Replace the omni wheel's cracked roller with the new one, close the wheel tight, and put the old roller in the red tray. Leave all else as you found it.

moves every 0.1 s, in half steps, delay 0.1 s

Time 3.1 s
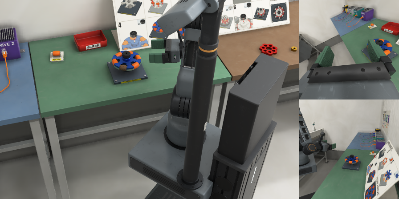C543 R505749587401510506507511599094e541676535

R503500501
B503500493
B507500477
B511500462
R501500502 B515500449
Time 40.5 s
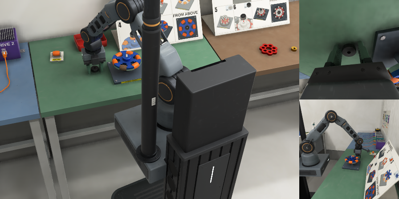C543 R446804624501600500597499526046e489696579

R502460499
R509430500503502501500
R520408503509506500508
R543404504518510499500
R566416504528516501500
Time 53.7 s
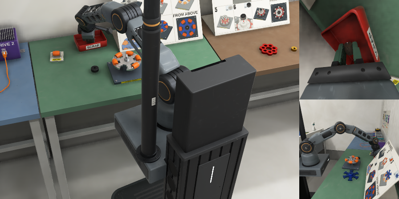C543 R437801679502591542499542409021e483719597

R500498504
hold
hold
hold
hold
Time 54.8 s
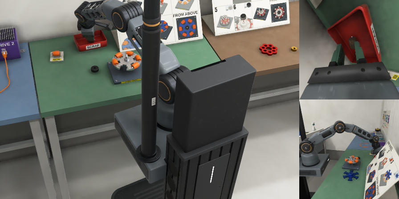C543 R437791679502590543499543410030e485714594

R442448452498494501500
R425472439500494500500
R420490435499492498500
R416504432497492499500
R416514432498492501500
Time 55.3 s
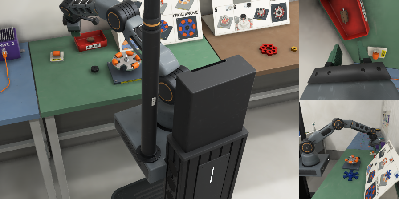C543 R418781664499591542504542409044e477713586

R423522435498492501500
R431530442498492501500
R452532463
R476528481500496500500
R492516493500498500500
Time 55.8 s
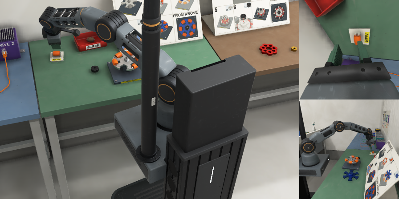C543 R401788650497591541510541409044e469720582

R499504498
hold
hold
hold
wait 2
R501500502
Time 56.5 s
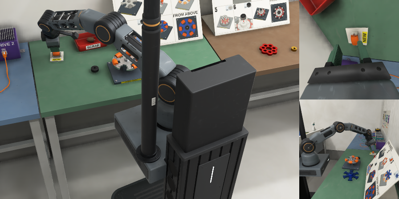C543 R401789650496591541510541409044e469720582

hold
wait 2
R500512500500500500492
R497526499
R497540499
R497544499
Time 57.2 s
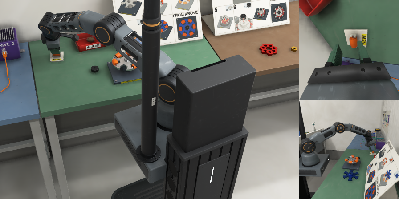C543 R400795650497591541510541409038e468723582

R500536500
R500522500
R502510499
hold
hold
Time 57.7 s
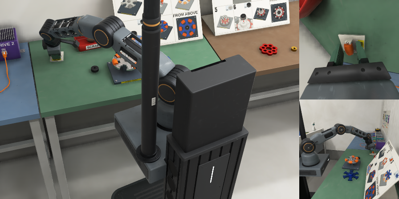C543 R400800650496591541510541409036e467725583

R500500500500500500464
hold
hold
hold
hold
hold
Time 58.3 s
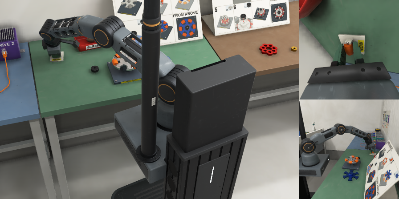C543 R400800650496591541510541409022e467725583

hold
hold
R501486502
R503470501
R512448493498502501500
R528436484498504501500
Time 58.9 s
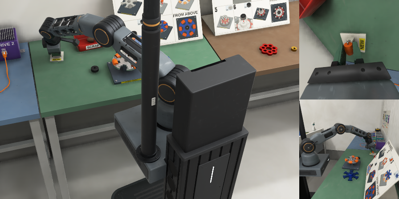C543 R401796650496591541510541409022e469721582

R553436475498508501500
R573450466497510499500
R585466460496510500500
R589476458496512500500
R590482457497512499500
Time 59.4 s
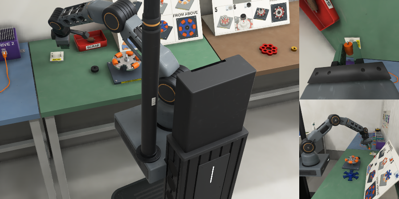C543 R418782641498592539502539408022e483698574

R590488457496512497500
R592488456495514498500
R593488457496514500500
R593488457497512499500
R592488456496512497500
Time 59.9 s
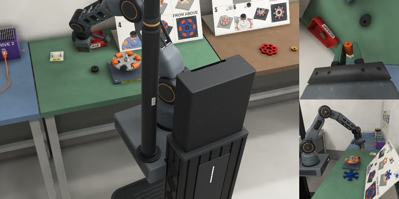C543 R443778629502593536491536407022e499684564

R590490457495512498500
R591492458496512500500
R592500456497514499500
R589510458497514499500
R576528464497510499500
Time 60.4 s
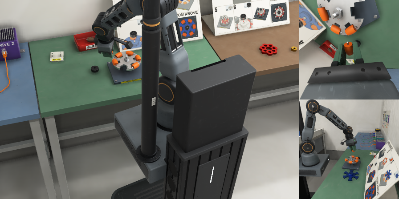C543 R468776616506594533480534408022e516677553

R558544472498508497500
R531544485
R510532494
R502516499
hold
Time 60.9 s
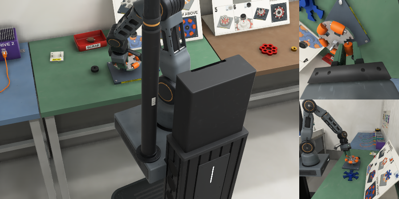C543 R478786612509594532477533409022e515677554

hold
hold
R502504499
R502510499500498500500
R503514501
R503514501
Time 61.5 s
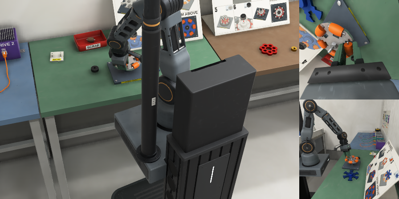C543 R479787611509594532477533408022e514677555

R500512500
R500510500
R500506500
hold
hold
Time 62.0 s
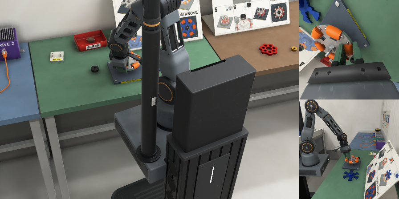C543 R479790611509594532478533408022e513677556

R500504500498500501511
hold
hold
hold
hold
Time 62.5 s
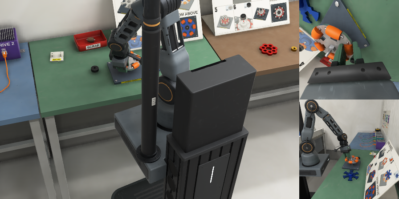C543 R479790611508595531477532408032e513678556

hold
R500490500
R500474500
R507456505501494497500
R517442514502482492500
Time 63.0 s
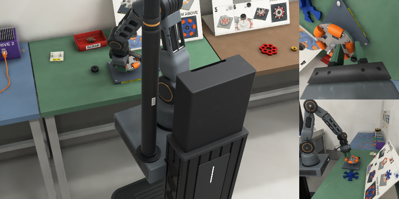C543 R479785612508594532479533408033e516676553

R537446530502464483521
R560466551502442471500
R578488566502428462500
R585504572501422456500
R587516571500420454500
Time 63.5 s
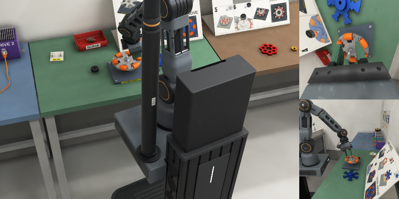C543 R497777626515591539540530413043e522676551

R587524571499420453500
R580536565498430455500
R568548556497440461500
R546550538497458470500
R524542519497478483500
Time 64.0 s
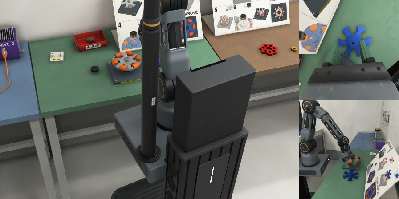C543 R517788642523586546588502453054e520679566

R508528507499490494500
R504514503
R500504500
hold
hold
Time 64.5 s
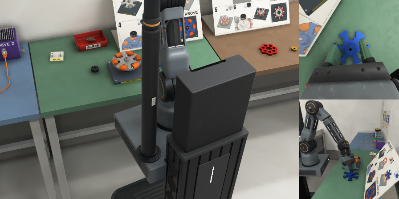C543 R518791642523585547590499457054e520680570

hold
R501510502
R501520502502500499500
R501528502
R501530502
R501526502
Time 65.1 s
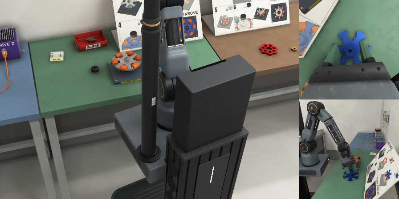C543 R518796643523585548590499457054e518683575

R500518500
hold
R500502500
hold
R500500500500500500460
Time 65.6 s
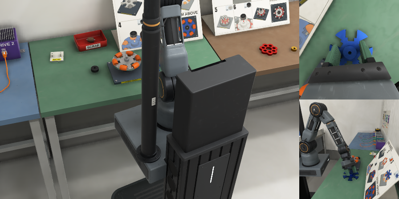C543 R518800643523585548590499457054e517684577

R500500500500500500460
R500500500500500500460
R500500500500500500460
R500500500500500500460
R500500500500500500490
R500500500500500500490
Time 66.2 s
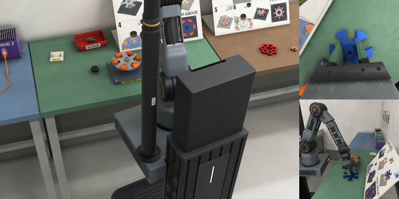C543 R518800643523585548590499457037e517684577

R500500500500500500490
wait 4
R500484500
R497464499
R488436495500498500500
R476414490500492500500
R457408480500486500500
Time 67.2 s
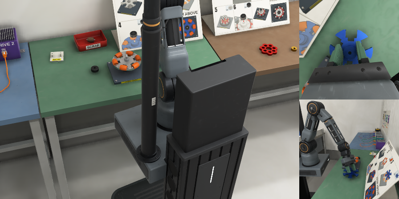C543 R516789642523585548591499458037e520679565

R441416471498480501500
R423430465498476501500
R414444461498472501500
R409462459500470500500
R409480459500470500500
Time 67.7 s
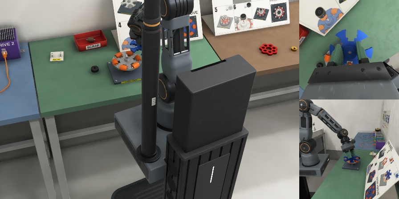C543 R497769633512585551598499479037e524675548

R424510467500476500500
R448536476501482502500
R475546489
R493540495
R499522498
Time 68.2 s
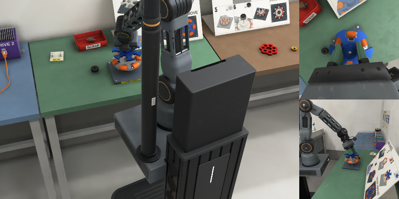C543 R482775627503585553600500495037e520676552

R500506500
hold
hold
R500508500499498498500
R500516500
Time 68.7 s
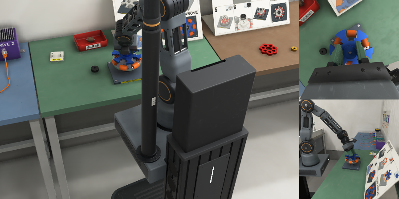C543 R482777627503585553600500495037e519676553

R500520500
R501522497
R499522498
R502520499
R502512499499500498500
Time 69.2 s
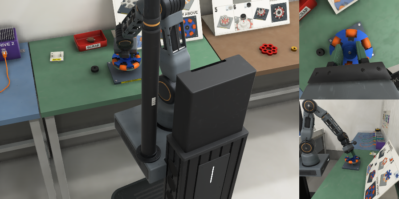C543 R482783627503585553600499496037e515677557

hold
hold
R501502497499500498515
hold
hold
hold
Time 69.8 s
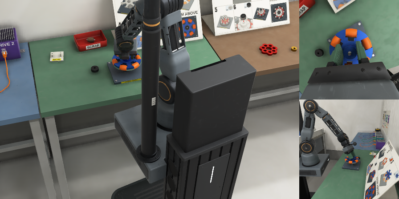C543 R482784627503585552600499496046e515677557

R500500500500500500500
hold
R501492502
R499478503
R497460502
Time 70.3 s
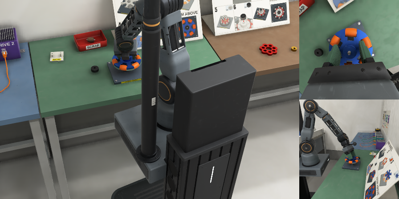C543 R482783627503585552600499496052e516677556

R491442500497498499500
R474448498489494497500
R448470497476490495500
R425502496467484493500
R410528495460480495500
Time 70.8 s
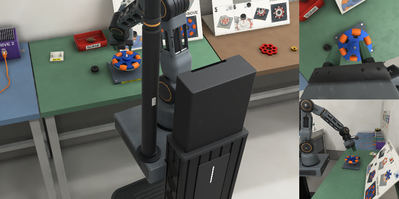C543 R473772626503591541600496502052e515677555

R411546492459480496500
R411556492460478497500
R421562494465480499500
R438568496472486499500
R460564497480490502500
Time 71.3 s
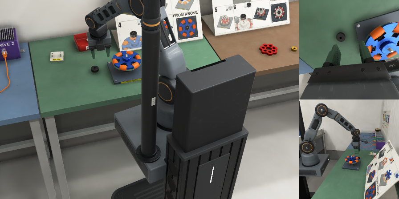C543 R450786624502600507597497522052e496688573

R481548499
R496528500498498501500
R500512500
hold
hold
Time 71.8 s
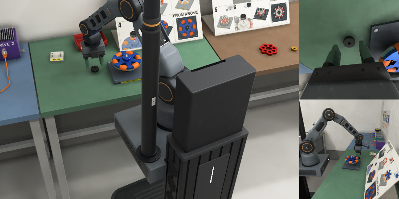C543 R446796624501600500597499526052e492692576

hold
R500510500498502501494
R501522502
R501530502
R500534500
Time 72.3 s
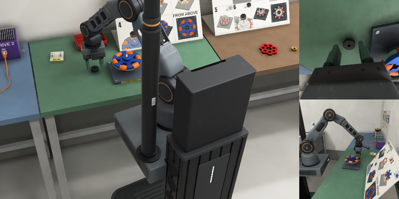C543 R446800624500600499597500525046e491694578

R500528500
R500518500
R500508500
hold
hold
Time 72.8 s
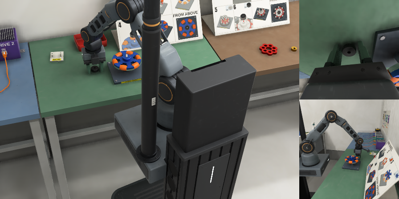C543 R446804624500600499597500525046e489696580

R502500499499500498460
R502500499499500498460
R500500500500500500460
R500500500500500500460
R500500500500500500466
hold
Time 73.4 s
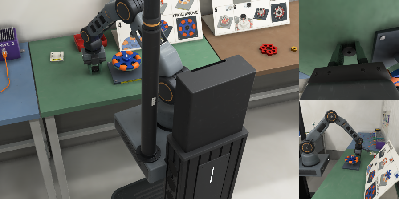C543 R446804624501600499597499525033e489696580

hold
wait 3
R501486502
R503468501
R512444500
R524424498
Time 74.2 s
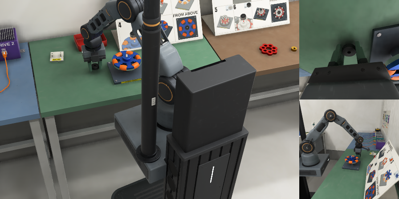C543 R447797624501600499597499525033e492693577

R543418499500498500500
R559422499
R572430499500498500500
R581442498
R589452499499496498500
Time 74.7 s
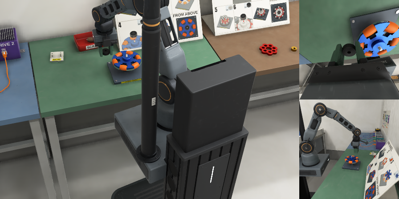C543 R464777624500600500596500527033e508681567

R587466500
R573494500501498497500
R557520500502498499500
R532532500
R512530500
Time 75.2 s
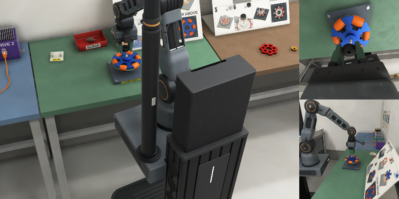C543 R482777624500600500596500529033e516678562

R502520499
hold
hold
hold
R498504501500496500500
R498510501499494498500
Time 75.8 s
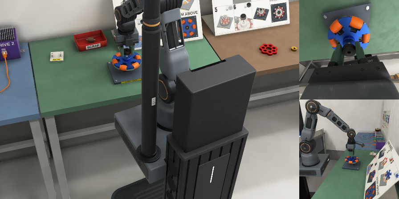C543 R482779623501600500596499529033e515679564

R499514503
R501512502
R500506500
hold
R500502500
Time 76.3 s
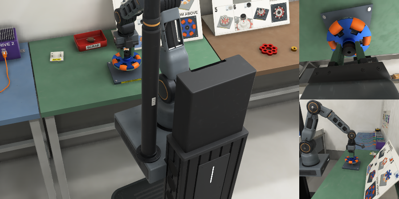C543 R482782624501600499595499531033e514680565

hold
R500502500500504500500
R500502500500530500500
R500502500500560500500
R500502500500588500500
R500502500500608500500
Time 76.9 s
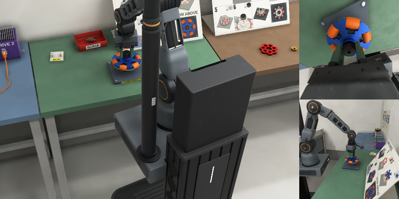C543 R482782624501600499600499491033e514680565

R500502500500616500500
R500502500500616500500
R500502500500614500500
R500502500502616499500
R500502500502618499500
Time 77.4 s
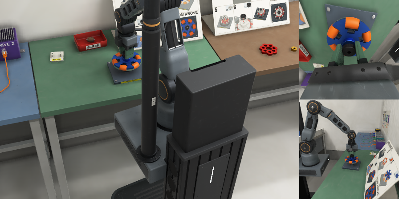C543 R482782624501600499536499407033e514680565

R500502500500616500500
R500502500500616500500
R500502500500616500500
R500502500500616500500
R500502500500614500500
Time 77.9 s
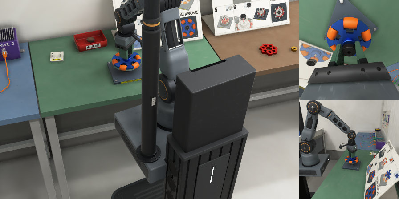C543 R482782624501600499432500426033e514680565

R500502500500616500500
R500502500499616498500
R500502500499618498500
R500502500500616500500
R500502500500616500500
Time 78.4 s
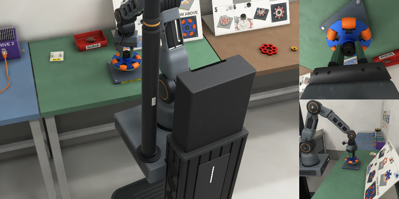C543 R482782624500600499404500528033e514680565

R500502500499616498500
R500502500499614498500
R500502500499616498500
R500502500499618498500
R500502500499618498500
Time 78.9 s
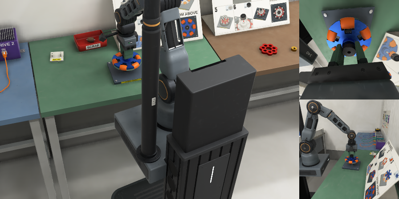C543 R482782624501600500483500599033e514680565

R500502500500616500500
R500502500500612500500
R500502500499596498500
R500502500500572500510
R500502500500542500508
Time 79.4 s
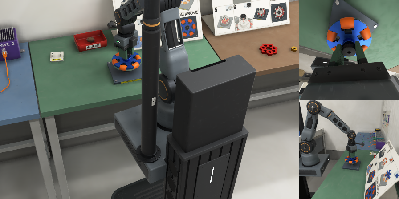C543 R482782624501600500570500571033e514680565

hold
hold
R500500500500494500500
R500500500500470500500
R500500500500440500500
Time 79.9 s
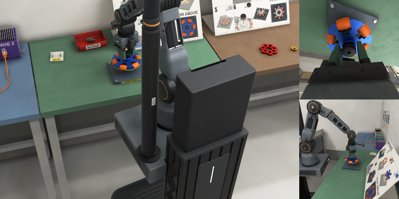C543 R482782624501600500568500574041e514680565

R500500500500412500500
R500500500500394500500
R500500500500386500500
R500500500498384501500
R500498500498384501500
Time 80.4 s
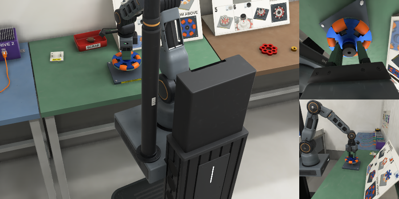C543 R482782624501600499476501597041e514680565

R500500500500384500500
R500500500500384500500
R500500500500382500500
R500500500500386500500
R500500500500386500500
